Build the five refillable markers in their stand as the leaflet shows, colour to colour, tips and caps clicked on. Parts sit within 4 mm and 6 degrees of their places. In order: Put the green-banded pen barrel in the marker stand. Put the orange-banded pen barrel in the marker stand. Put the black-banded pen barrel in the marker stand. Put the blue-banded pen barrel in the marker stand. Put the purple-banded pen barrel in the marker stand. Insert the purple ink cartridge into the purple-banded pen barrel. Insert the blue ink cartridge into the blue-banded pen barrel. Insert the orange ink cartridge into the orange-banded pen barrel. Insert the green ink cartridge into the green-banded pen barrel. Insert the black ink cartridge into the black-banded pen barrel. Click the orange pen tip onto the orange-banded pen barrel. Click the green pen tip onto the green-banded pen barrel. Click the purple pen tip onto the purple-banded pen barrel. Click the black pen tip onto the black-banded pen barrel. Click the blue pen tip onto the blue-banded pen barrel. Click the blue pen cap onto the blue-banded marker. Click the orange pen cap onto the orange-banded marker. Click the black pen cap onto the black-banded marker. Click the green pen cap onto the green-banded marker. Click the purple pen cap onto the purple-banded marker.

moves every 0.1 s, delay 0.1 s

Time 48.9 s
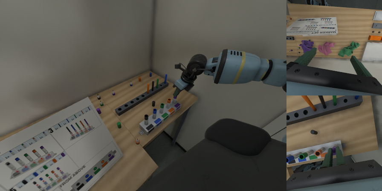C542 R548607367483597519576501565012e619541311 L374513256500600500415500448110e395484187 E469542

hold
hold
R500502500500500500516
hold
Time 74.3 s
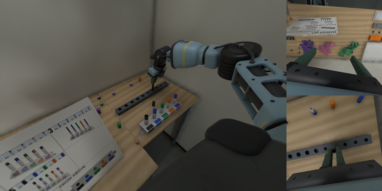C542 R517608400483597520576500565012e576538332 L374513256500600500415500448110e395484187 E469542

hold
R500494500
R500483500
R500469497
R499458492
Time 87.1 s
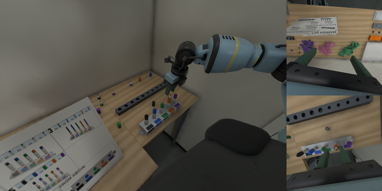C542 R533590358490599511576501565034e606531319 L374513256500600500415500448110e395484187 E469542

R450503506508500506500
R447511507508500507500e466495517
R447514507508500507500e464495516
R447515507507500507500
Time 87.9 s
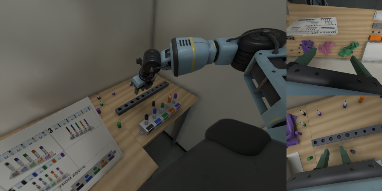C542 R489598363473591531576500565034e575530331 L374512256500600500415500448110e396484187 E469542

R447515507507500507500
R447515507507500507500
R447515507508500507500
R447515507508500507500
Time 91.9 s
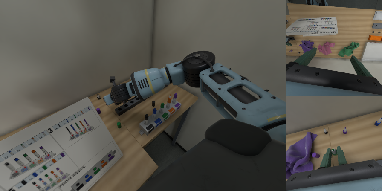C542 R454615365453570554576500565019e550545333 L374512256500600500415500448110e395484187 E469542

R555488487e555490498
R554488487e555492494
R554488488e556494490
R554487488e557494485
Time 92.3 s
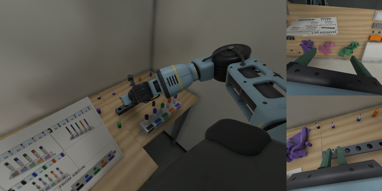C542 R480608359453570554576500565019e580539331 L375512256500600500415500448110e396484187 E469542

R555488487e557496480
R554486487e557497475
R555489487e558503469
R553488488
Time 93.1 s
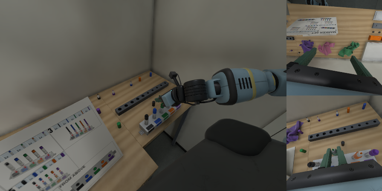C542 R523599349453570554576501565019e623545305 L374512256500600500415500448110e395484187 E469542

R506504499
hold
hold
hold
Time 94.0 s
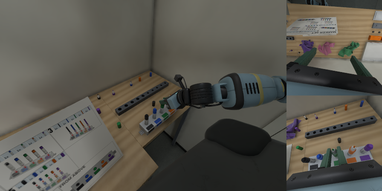C542 R526603349454571554576500565019e624546305 L374512256500600500415500448110e396484187 E469542

R498510502
R499510501
R500508501
R501499500
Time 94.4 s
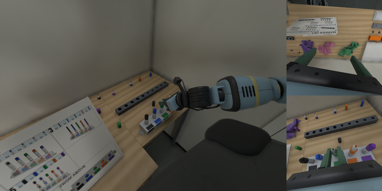C542 R525605350453569555576500565019e624546306 L374512256500600500415500448110e396484187 E469542

R502491499
R501489499
hold
hold
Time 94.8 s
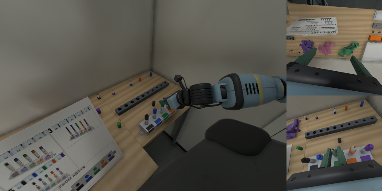C542 R525602349453570554576501565019e625546304 L374512256500600500415500448110e396484187 E469542

hold
R500506500
R500511500
R500509500
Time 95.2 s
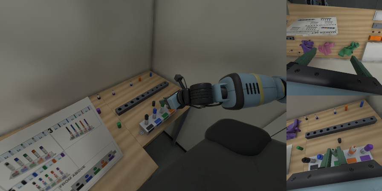C542 R525603349453570554576501565019e624546305 L374512256500600500415500448110e396484187 E469542

hold
hold
hold
R501501500500500500515
hold
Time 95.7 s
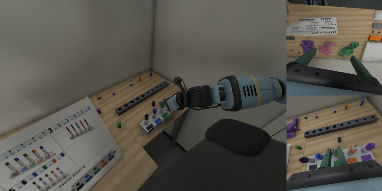C542 R525604349453570554576500565019e624546305 L374512256500600500415500448110e396484187 E469542

hold
hold
R500494500
R500483500
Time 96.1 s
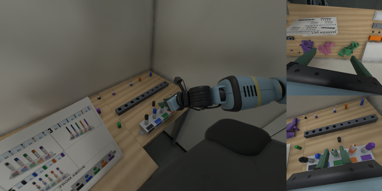C542 R526605349453570554576500565034e624546305 L374512256500600500415500448110e396484187 E469542

R497470502
R491460505
R480465512
R467481520
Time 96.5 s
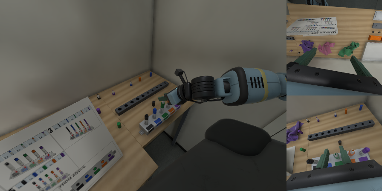C542 R524593350453570554576501565034e624544304 L374512256500600500415500448110e395484187 E469542

R457499526
R455511527
R456515527
R456516526e451496528
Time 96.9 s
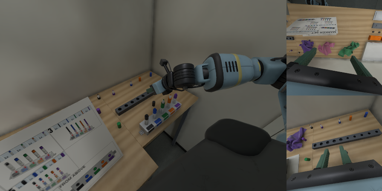C542 R506591361454571554576500565034e604538322 L374512256500600500415500448110e396484187 E469542

R456517526e450496524
R456517527500500500500
R456517527
R457519526
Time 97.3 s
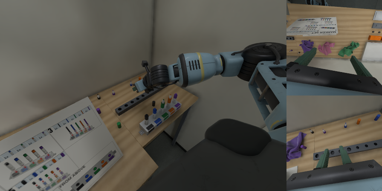C542 R489597371454571554576500565034e587538329 L375512256499600500415500448110e396484187 E469542

R457517526e451508510
R457517527e448508507
R457517527
R457518527500500500500
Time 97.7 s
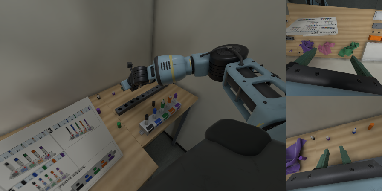C542 R468606384454571553576500565034e560542334 L375512256500600500415500448110e396484187 E469542

R458518527
R460518526
R468518521
R479517514
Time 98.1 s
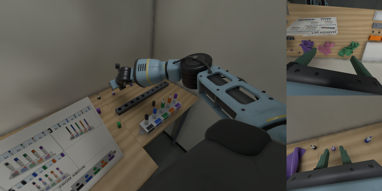C542 R450613394454571553576501565034e538551330 L375512256500600500415500448110e396484187 E469542

R490513508
hold
hold
R501500501
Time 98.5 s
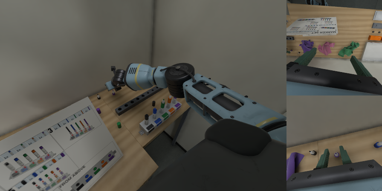C542 R446617397454571553576501565034e533554328 L375512256500600500415500448110e396484187 E469542

hold
R500505500
R500512500
R500519500
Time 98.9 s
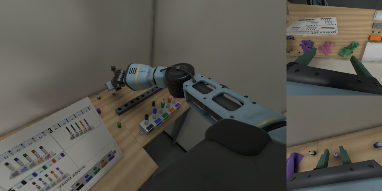C542 R446619397454571554576500565034e532556328 L375512256500600500415500448110e396484187 E469542

R500523500
R500523500
R500518500
R500511500
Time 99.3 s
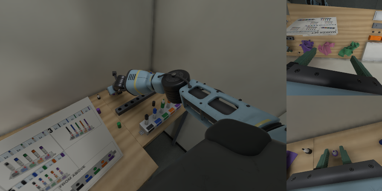C542 R446628397454571554576500565034e530562326 L375512256500600500415500448110e396484187 E469542

R501505500
hold
R500500501
hold
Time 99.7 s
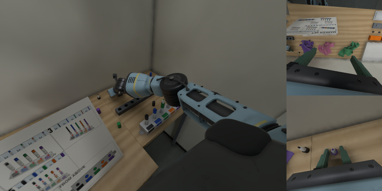C542 R446630397454571554576500565034e529563326 L375512256500600500415500448110e396484187 E469542

hold
R500500499500500499466
hold
hold
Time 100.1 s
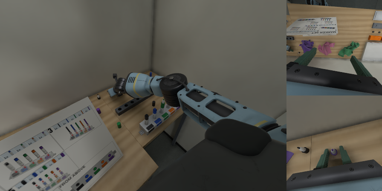C542 R446630397454571554576500565027e529563326 L375512256500600500415500448110e396484187 E469542

hold
hold
hold
R501494500
R503482500e509483506
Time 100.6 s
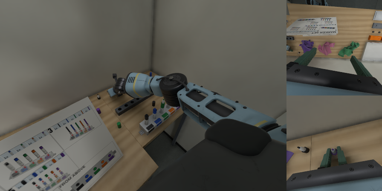C542 R446630397454571554576500565019e529563326 L375512256500600500415500448110e396484187 E469542

R512474497500498500500
R526474492500494500500
R536480489500488500500
R540484487499482500500
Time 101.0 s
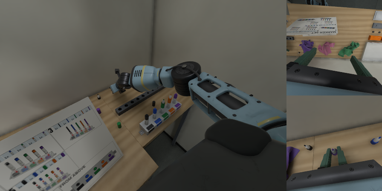C542 R455619395450571550570499571019e545552332 L374512256500600500415500448110e396484187 E469542

R540488486499478500500e556484506
R543489485500478500500e555488502
R546490484500479500500e558500497
R549489483499479500500e558510493
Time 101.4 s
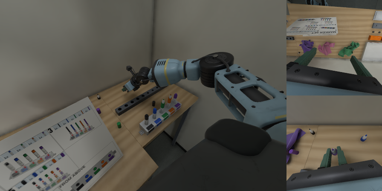C542 R474614388438571532546499589019e570547333 L374512256500600500415500448110e396484187 E469542

R551489483499479500500
R552488483500478500500
R552487482500478501500
R553487482500478501500
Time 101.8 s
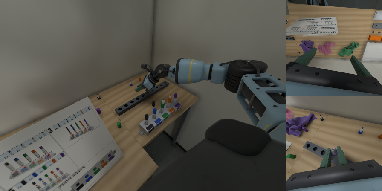C542 R495609381431571512517500599019e592552328 L374512256500600500415500448110e396484187 E469542

R554488482500478500500
R554488482499478500500
R554488483499478500500
R554488483499478500500
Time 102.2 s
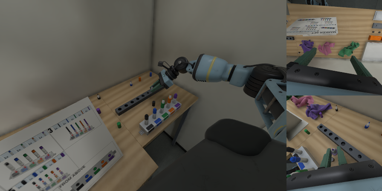C542 R518603373430571489485500599019e605552321 L374512256500600500415500448110e396484187 E469542

R554488482500477500500
R552489483500476500500
R548492485499477499500
R536498489499485499500
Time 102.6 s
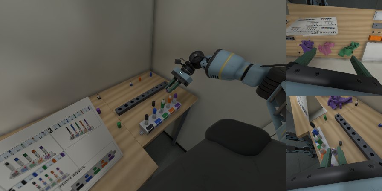C542 R537599367436571470458500591019e610551318 L374512256500600500415500448110e396484187 E469542

R524504493
R513505497
hold
R500501500
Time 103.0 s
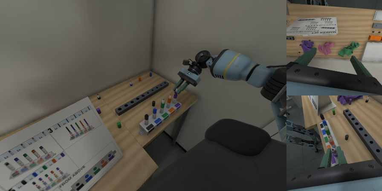C542 R546600364440571464450501586019e613551316 L374512256500600500415500448110e396484187 E469542

hold
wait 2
R501503502500500501500
R502507503499500502500
R502510503e497500502
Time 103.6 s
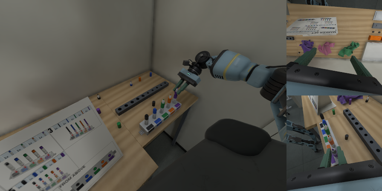C542 R547601365439570463450501586019e612551316 L374512256500600500415500448110e396484187 E469542

R501512501
R499511499
R498511498
R498509499
